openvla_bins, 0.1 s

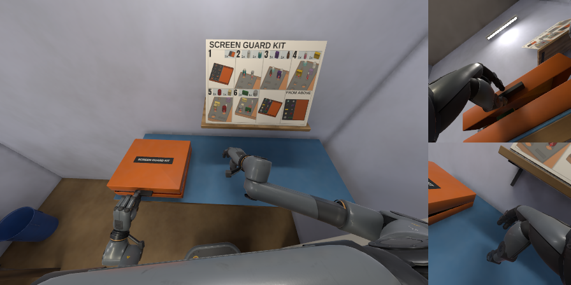R 66 99 662, -21 54 81, -16 -84 52, 70, tips 17 3 124, 27 90 125, 6 90 125, -16 90 121. L -338 234 632, 16 -66 74, -3 74 67, 5, tips 17 -31 124, 25 -62 125, 6 -44 75, -13 -40 66. Base. Head -5 50. Camera 717, 0 -64 -77

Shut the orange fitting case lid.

128 128 128 128 128 128 186 128 128 128 128 128 128 128 128 128 128 128 128 128 131 131 130 129 127 5 128 128 128 128 128 128 128 128 128 128 128 128 128 128 128 128 128
